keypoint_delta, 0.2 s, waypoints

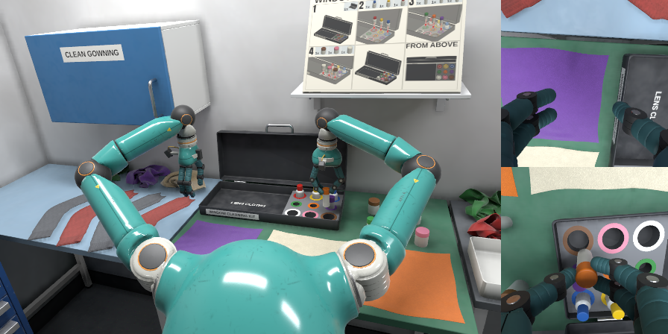R 201 575 1041, 0 100 0, -94 0 34, 14, tips 0 -16 145, 12 14 146, -12 15 146. L -224 530 1037, 0 100 0, 33 0 94, 59, tips 0 39 145, 12 -38 147, -12 -37 146. Base. Camera 698, -3 42 91, 100 8 0

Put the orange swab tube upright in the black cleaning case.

R478500522483500506509500497t500508497i500494498m500493498 L500500500502500504498500496t500500500i500500500m500500500
